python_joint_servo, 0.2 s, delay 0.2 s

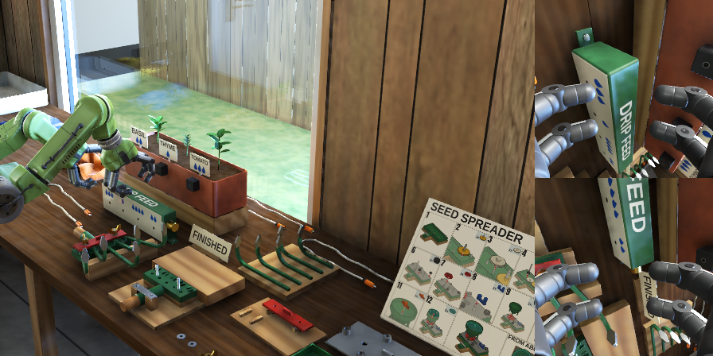R joints 5 -20 67 83 131 133 134, 532 -240 993, 42 -4 -91, 90 -13 42, 40, tips 18 -28 131, 18 28 131, -18 28 131, -18 -28 130. L joints -22 -17 44 90 155 86 -11, 569 2 937, 66 -26 -71, 73 -3 69, 48, tips 18 32 131, 18 -32 131, -18 -32 130, -18 32 130. Torso joints 714. Base. Camera -454 -1777 1798, 63 66 -40, 73 -68 2
right.servo_j([0.094, -0.348, 1.166, 1.452, 2.288, 2.323, 2.330])
right.gripper.move(0.040)
right.move_thumb(0.018, -0.028, 0.131)
right.move_index(0.018, 0.028, 0.131)
right.move_middle(-0.018, 0.028, 0.131)
right.move_ring(-0.018, -0.028, 0.130)
left.servo_j([-0.383, -0.298, 0.776, 1.571, 2.698, 1.501, -0.187])
left.gripper.move(0.048)
left.move_thumb(0.018, 0.032, 0.131)
left.move_index(0.018, -0.032, 0.131)
left.move_middle(-0.018, -0.032, 0.130)
left.move_ring(-0.018, 0.032, 0.130)
torso.move(0.714)
base.move(0.000, 0.000, 0.000)

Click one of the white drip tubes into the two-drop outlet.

right.servo_j([0.063, -0.320, 1.124, 1.445, 2.304, 2.287, 2.372])
right.gripper.move(0.041)
right.move_index(0.018, 0.029, 0.131)
right.move_middle(-0.018, 0.029, 0.131)
right.move_ring(-0.018, -0.029, 0.131)
left.servo_j([-0.372, -0.277, 0.859, 1.508, 2.603, 1.747, -0.299])
left.gripper.move(0.035)
left.move_thumb(0.018, 0.025, 0.131)
left.move_index(0.018, -0.025, 0.131)
left.move_middle(-0.018, -0.025, 0.130)
left.move_ring(-0.018, 0.025, 0.130)
